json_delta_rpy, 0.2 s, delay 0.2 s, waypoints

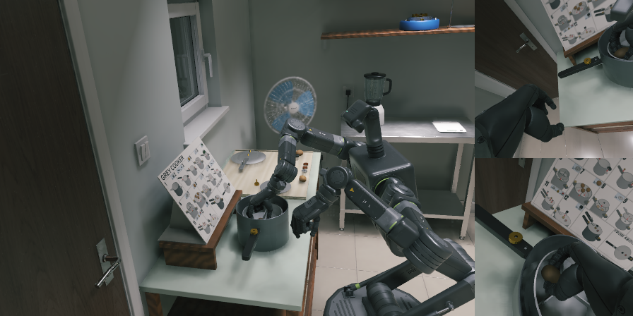R 549 112 105, 2 17 -98, 99 -11 0, 32, tips 15 23 124, 24 69 125, 7 70 125, -10 43 56, -22 42 51. L 419 364 203, 0 0 -100, -100 -9 0, 19, tips 15 -23 125, 15 -70 125, 6 -43 75, -10 -40 66, -22 -39 60. Base. Camera 604 1409 911, 1 -93 -38, -100 2 -7

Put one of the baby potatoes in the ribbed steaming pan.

{"right": {"position": {"x": 0.1, "y": -0.1, "z": -4.3}, "rotation": {"roll": 0.0, "pitch": -0.1, "yaw": 0.5}, "grip": 0.19, "thumb": {"thumb_x": 0.0, "thumb_y": 7.0, "thumb_z": -1.0}, "index": {"index_x": 0.0, "index_y": -3.0, "index_z": 0.0}, "middle": {"middle_x": 0.0, "middle_y": -4.0, "middle_z": -1.0}, "ring": {"ring_x": -0.1, "ring_y": 0.2, "ring_z": -0.1}, "little": {"little_x": 0.3, "little_y": 0.0, "little_z": 0.0}}, "left": {"position": {"x": 0.0, "y": -0.2, "z": 0.0}, "rotation": {"roll": 0.1, "pitch": 0.0, "yaw": -0.3}, "grip": 0.20, "thumb": {"thumb_x": 0.2, "thumb_y": 0.1, "thumb_z": 0.2}, "index": {"index_x": 0.1, "index_y": 0.1, "index_z": 0.8}, "middle": {"middle_x": -0.1, "middle_y": 0.0, "middle_z": 0.1}, "ring": {"ring_x": -0.3, "ring_y": 0.0, "ring_z": 0.7}, "little": {"little_x": 0.3, "little_y": -0.7, "little_z": -0.4}}}
